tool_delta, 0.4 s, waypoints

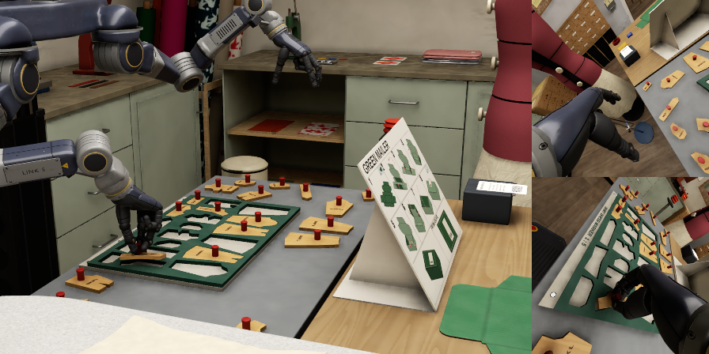R -269 560 1386, 4 99 -14, 54 10 84, 6, tips 15 36 124, 24 60 126, 6 54 125, -10 40 63, -22 39 57. L 78 323 1995, 0 100 0, -93 0 36, 96, tips 15 12 123, 23 -106 124, 6 -106 125, -10 -40 66, -21 -39 60. Base. Camera 612, 0 29 96, 100 1 0

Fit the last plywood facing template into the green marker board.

R498498507497500497494t500503499i500498499m500498499r500500501l500500500 L500500500500500500500t500500500i500500500m499500500r500500500l500500501 B500500500
